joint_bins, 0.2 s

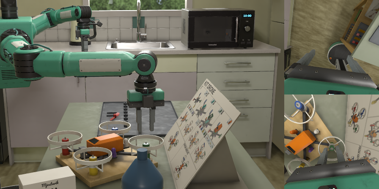R joints 84 83 -82 64 -91 92 -106, 480 -791 918, 0 0 -100, 100 -6 0, 28. L joints 108 65 -91 130 106 -97 66, 417 276 1024, 0 0 -100, 0 -100 0, 110. Torso joints 563. Base. Camera 158 -2013 1341, 24 94 -24, 97 -25 -1

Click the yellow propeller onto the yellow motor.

125 131 131 156 129 128 155 65 128 128 128 128 128 128 128 255 128 128 128 128
